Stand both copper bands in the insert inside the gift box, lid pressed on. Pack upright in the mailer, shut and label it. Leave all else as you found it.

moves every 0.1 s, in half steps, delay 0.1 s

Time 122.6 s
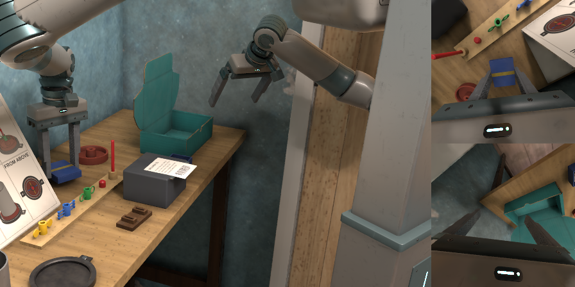C522 R518604600474583550412500453128e614582556 L416631530500600500430500428062e426531451

L565362526496528496500
L577366529495534493500
L589378533493540492500
L598398537494546490500
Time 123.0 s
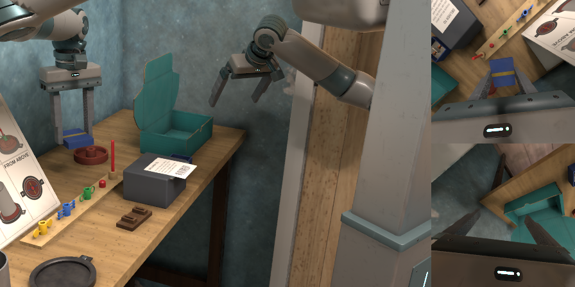C522 R519604600474583550412500453128e614582556 L425610534502600499421500439062e422523452

L605420541494550490500
L609446541494552490500
L609466541495552493500
L611486542495552493500
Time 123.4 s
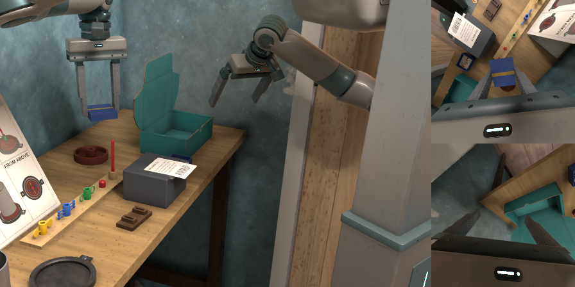C522 R519604600474583550412500453128e614582556 L440596540506600495408503461062e421520461

L610502543495550491500e520516590
L609520541494550490500
L608538542494550490500
L606564539495550491500
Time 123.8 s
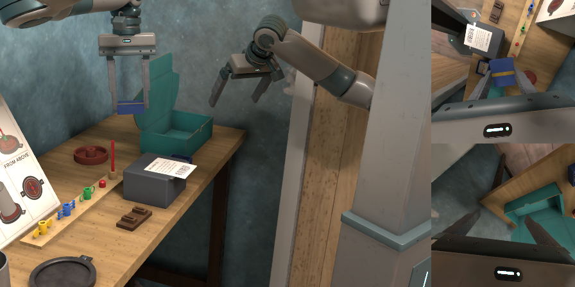C522 R519604600474583550412500453128e613582556 L457596547508599490401506488062e423523474

L601586539497548492500
L594606535497544492500
L583616530496540494500
L564608523497532496500
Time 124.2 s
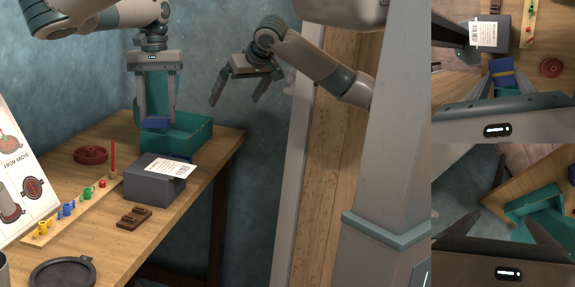C522 R519604600474583550412500453128e613582556 L473608553509598484402511514062e431530487

L546590516499522497500
L525558508
L512530504
hold
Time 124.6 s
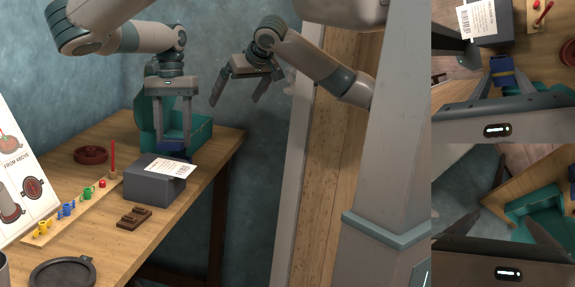C522 R519604600474583550412500453128e613582556 L481623556509598481405514528062e439538494

L504502497
hold
hold
hold
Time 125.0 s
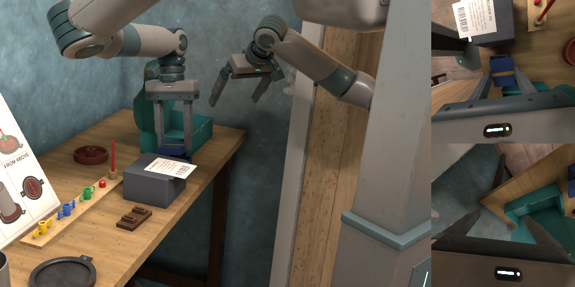C522 R519604600474583550412500453128e613582556 L481624556509598482405514529062e440539494

L506502492501502498500
L509506487
L510508480502502496500
L509508482
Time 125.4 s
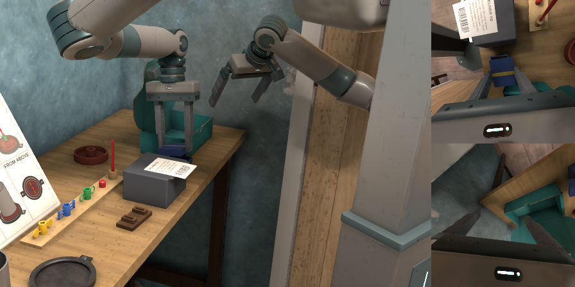C522 R519604600474583550412500453128e613582556 L482625555510598482406515529062e440539494

L507508486
L504508491
L503510495
L502508496
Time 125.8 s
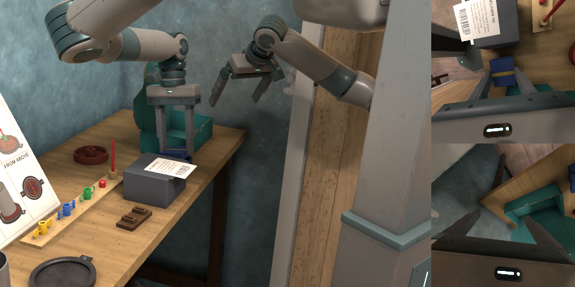C522 R519604600474583550412500453128e613582556 L483627553511598482406515530062e439540491

L504506496
L506504492
L507502490
L506500487504500502500
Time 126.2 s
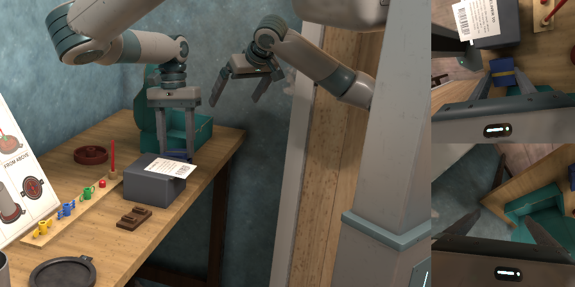C522 R519604600474583550412500453128e613582556 L484628553510598482406515530062e440541491

L505502489509500504500
L504504491516500508500
L503508495520502510500
L502508496522502511500e491502473
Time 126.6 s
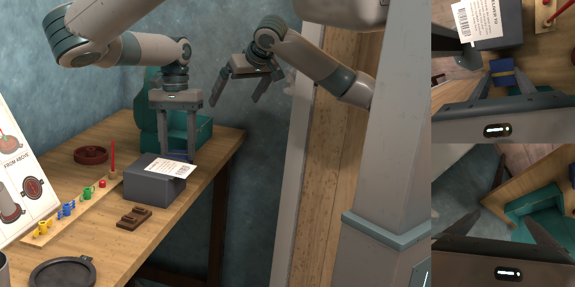C522 R519604600474583550412500453128e613582556 L484629551508599487405511530063e439542488

L501508498520502510500
L503508499518500509500
L503508499
L501510498
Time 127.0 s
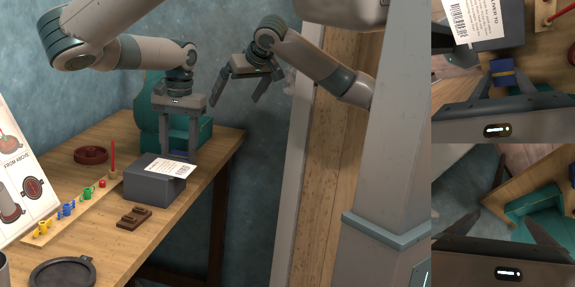C522 R519604600474583550412500453128e613582556 L484630551502600498405503532063e438542484

L500510500
L500512500
L502514501
L502514501
